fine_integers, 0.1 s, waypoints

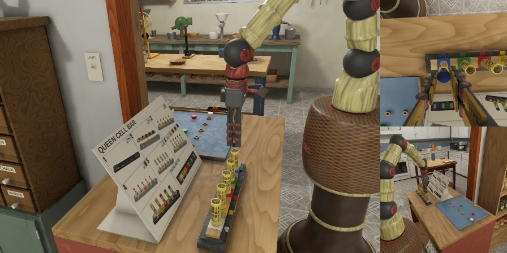R 573 248 158, 0 0 -100, 36 93 0, 26. Base. Camera 750 1093 595, -3 -91 -42, -100 5 -4
57321,24844,15817,-5763,-30846,22,2585,0,0,0

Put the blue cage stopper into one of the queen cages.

57425,24792,14825,-5764,-30848,28,1750,23,-44,0
